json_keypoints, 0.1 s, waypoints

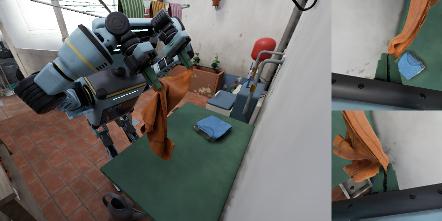R 572 -114 1214, 68 12 -73, 73 7 68, 3. L 537 103 1233, 71 8 -70, -70 -7 -71, 3. Base. Camera 890 -416 1409, -57 62 -55, 72 69 3
{"right": {"points": [490.9, -128.7, 1301.4, 563.5, -115.0, 1206.2, 580.2, -113.3, 1222.0]}, "left": {"points": [452.0, 94.1, 1317.9, 528.9, 102.4, 1225.4, 544.7, 104.1, 1241.5]}, "base": [0.0, 0.0, 0.000]}

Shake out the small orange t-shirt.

{"right": {"points": [510.1, -131.0, 1261.6, 571.1, -103.6, 1161.4, 588.9, -102.5, 1175.0]}, "left": {"points": [452.0, 94.3, 1317.9, 527.8, 102.2, 1224.3, 545.7, 104.3, 1242.5]}, "base": [0.4, 0.0, 0.000]}
